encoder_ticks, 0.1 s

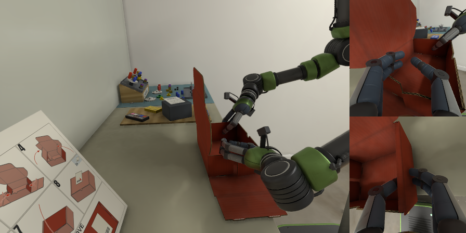R joints 5 -16 92 73 -63 44, 470 -113 44, 63 27 -73, 5 -95 -31, 4, tips 0 -9 143, 12 10 144, -12 15 145. L joints 12 5 58 72 -101 -36, 491 68 83, 54 -84 -8, -83 -52 -18, 14, tips 0 15 145, 12 -15 146, -12 -18 146. Torso joints 752. Base. Camera 622 648 399, 4 -93 -35, -100 -2 -6
2100,1863,3098,2883,1334,2543,4,0,-9,143,12,10,144,-12,15,145,2180,2104,2705,2869,895,1639,14,0,15,145,12,-15,146,-12,-18,146,752,0,0,2048

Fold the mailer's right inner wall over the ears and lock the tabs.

2031,1852,3136,2760,1410,2605,0,0,16,128,12,-2,139,-12,-6,136,2180,2113,2673,2873,899,1602,9,0,12,144,12,-12,145,-12,-14,146,751,0,0,2048
